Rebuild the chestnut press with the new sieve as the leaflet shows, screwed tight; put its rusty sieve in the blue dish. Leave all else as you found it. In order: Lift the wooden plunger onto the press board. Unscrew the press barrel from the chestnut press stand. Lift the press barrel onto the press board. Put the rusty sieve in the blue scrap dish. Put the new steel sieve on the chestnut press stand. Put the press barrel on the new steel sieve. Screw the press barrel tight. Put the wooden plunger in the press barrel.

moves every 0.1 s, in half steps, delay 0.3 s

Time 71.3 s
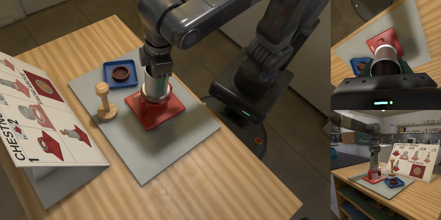C558 R503641358500600500504500400066e582552395

R503500501500606500500
R503500501500606500500
R502500499500606500500
R502500499500606500500
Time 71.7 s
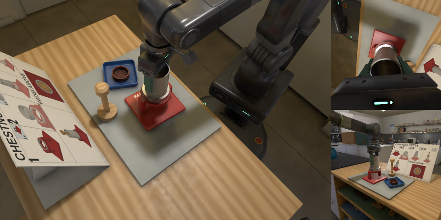C558 R503641358500600500432500427066e582552395

R502500499500600500500
R502500499500586500500
R502500499500572500500
R502500499500562500500
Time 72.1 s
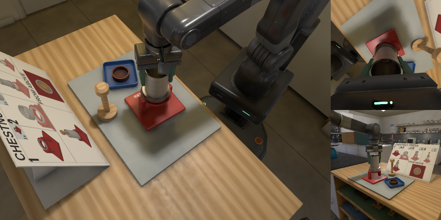C558 R503641358500600500400500495066e582552395

R502500499500552500500
R503500501500544500500
R503500501500540500500
R503500501500536500500
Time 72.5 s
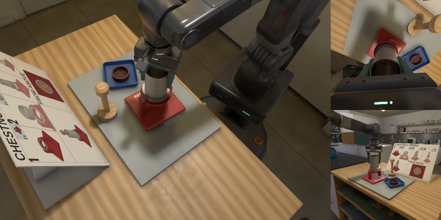C558 R503642358500600500408500538066e582552395

R503498501500526500500
R504498502500514500500
hold
hold
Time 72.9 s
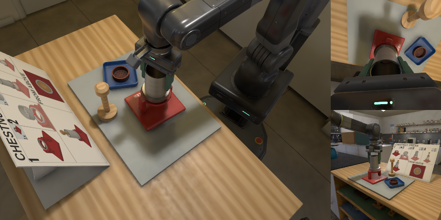C558 R503642358500600500418500558066e582552395

R503498501500502500513
hold
hold
hold
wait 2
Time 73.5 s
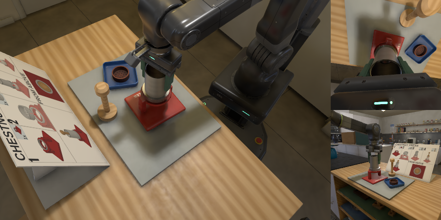C558 R503642358500600500419500559066e582552395

R501486502
R501460502
R500430500
R497410499
